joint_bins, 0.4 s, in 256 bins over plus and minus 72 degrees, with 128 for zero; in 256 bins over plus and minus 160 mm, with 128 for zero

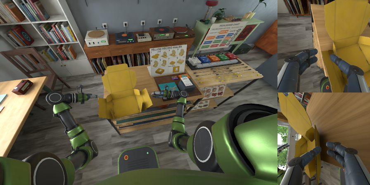R joints 29 7 89 96 -101 78, 552 -225 83, 44 71 -55, 6 -63 -77, 13, tips 0 -16 145, 12 15 147, -12 15 146. L joints 25 12 114 69 -113 74, 565 269 170, 57 -28 -77, -28 -95 14, 31, tips 0 25 145, 12 -24 146, -12 -23 146. Torso joints 638. Base. Head -10 54. Camera 105 -13 774, 58 -10 -81, -17 -99 0

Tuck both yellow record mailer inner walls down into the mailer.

127 126 121 128 129 119 27 128 128 128 128 128 128 128 128 128 113 136 113 123 129 153 64 128 128 128 128 128 128 128 128 128 128 128 128 128 128 128
